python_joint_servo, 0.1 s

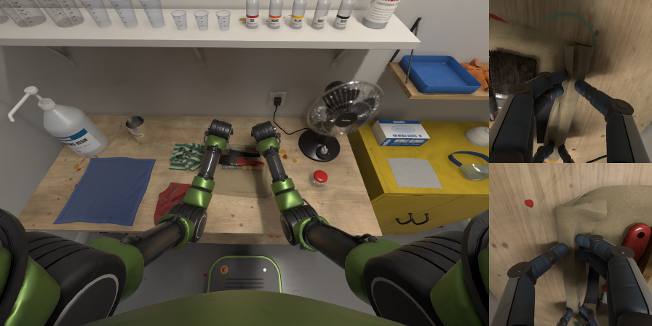R joints -17 21 84 -16 -61 -159, 660 -75 929, 11 0 -99, -99 4 -11, 9, tips 0 -12 143, 12 14 146, -12 14 146. L joints -15 21 83 -13 -60 -162, 671 93 929, 11 0 -99, 99 3 11, 12, tips 0 14 145, 12 -14 147, -12 -16 147. Torso joints 686. Base. Head 0 58. Camera 97 0 1678, 53 0 -85, 0 -100 0
right.servo_j([-0.297, 0.363, 1.466, -0.273, -1.068, -2.769])
right.gripper.move(0.009)
right.move_thumb(0.000, -0.012, 0.143)
right.move_index(0.012, 0.014, 0.146)
right.move_middle(-0.012, 0.014, 0.146)
left.servo_j([-0.254, 0.375, 1.448, -0.230, -1.043, -2.824])
left.gripper.move(0.012)
left.move_thumb(0.000, 0.014, 0.145)
left.move_index(0.012, -0.014, 0.147)
left.move_middle(-0.012, -0.016, 0.147)
torso.move(0.686)
base.move(0.000, 0.000, 0.000)
head.move(0.001, 1.013)

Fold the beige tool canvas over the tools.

right.servo_j([-0.296, 0.365, 1.445, -0.275, -1.055, -2.764])
right.gripper.move(0.000)
right.move_thumb(0.000, -0.007, 0.142)
right.move_index(0.012, 0.008, 0.144)
right.move_middle(-0.012, 0.008, 0.144)
left.servo_j([-0.254, 0.379, 1.426, -0.230, -1.034, -2.821])
left.move_thumb(0.000, 0.016, 0.146)
left.move_index(0.012, -0.014, 0.146)
left.move_middle(-0.012, -0.011, 0.146)
